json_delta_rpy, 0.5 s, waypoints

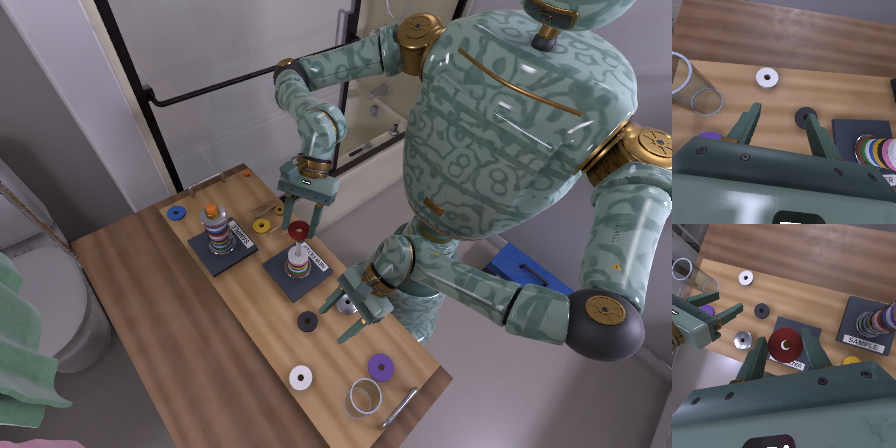R 485 -128 1044, 46 27 -85, 49 -87 -1, 47. L 530 51 941, 67 -10 -74, -16 -99 -2, 62. Base. Camera 734 177 1597, -46 -38 -80, -74 67 11

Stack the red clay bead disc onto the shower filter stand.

{"right": {"position": {"x": 0.5, "y": -0.4, "z": -39.7}, "grip": 0.35}, "left": {"position": {"x": 0.0, "y": -0.2, "z": 0.0}}, "base": {"forward": 0.1, "left": -0.1, "turn_left": 0.0}}
